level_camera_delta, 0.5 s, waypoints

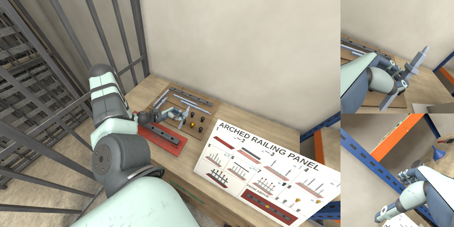R 500 258 -97, -7 -1 100, 99 13 7, 81, tips 13 -10 103, 18 89 104, 3 90 105, -11 90 102. L 65 538 401, 91 18 -38, -37 -8 -93, 7, tips 13 -26 105, 19 -47 106, 3 -46 105, -11 -43 102. Base. Head 54 52. Camera 687, 0 78 62, 100 0 0

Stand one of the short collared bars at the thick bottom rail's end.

R501500499500500500500 L448507444510518472493t501484495i498509497m500502499r501503499 B500500500
